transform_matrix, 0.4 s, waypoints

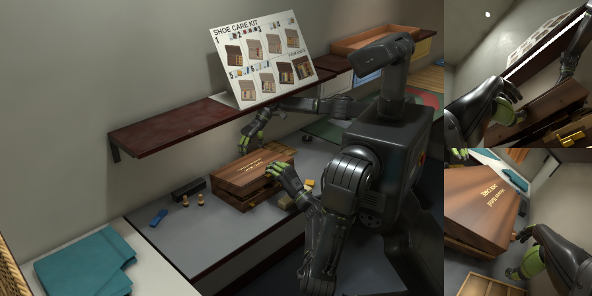R 601 -178 68, 0 14 -99, 32 94 13, 68, tips 15 5 125, 24 88 125, 6 88 126, -10 40 66, -21 39 60. L 400 -19 118, 96 -20 -18, -17 3 -98, 23, tips 15 -26 125, 21 -64 125, 4 -64 125, -13 -65 121, -28 -67 109. Base. Camera -245 1056 913, 56 -68 -48, -79 -60 -6
right matrix: -0.948 0.319 -0.003 0.601 0.316 0.938 0.142 -0.178 0.048 0.133 -0.990 0.068; gripper: 0.068; thumb: 0.015 0.005 0.125; index: 0.024 0.088 0.125; middle: 0.006 0.088 0.126; ring: -0.010 0.040 0.066; little: -0.021 0.039 0.060
left matrix: -0.205 -0.172 0.964 0.400 -0.979 0.034 -0.202 -0.019 0.002 -0.984 -0.175 0.118; gripper: 0.023; thumb: 0.015 -0.026 0.125; index: 0.021 -0.064 0.125; middle: 0.004 -0.064 0.125; ring: -0.013 -0.065 0.121; little: -0.028 -0.067 0.109
base: 0.000 0.000 0.000

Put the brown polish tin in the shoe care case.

right matrix: -0.951 0.307 -0.038 0.608 0.302 0.948 0.101 -0.139 0.067 0.084 -0.994 0.059; thumb: 0.015 0.006 0.124; middle: 0.006 0.089 0.126
left matrix: -0.205 -0.171 0.964 0.400 -0.979 0.035 -0.202 -0.020 0.001 -0.985 -0.175 0.118; gripper: 0.021; thumb: 0.014 -0.029 0.124; middle: 0.003 -0.065 0.125
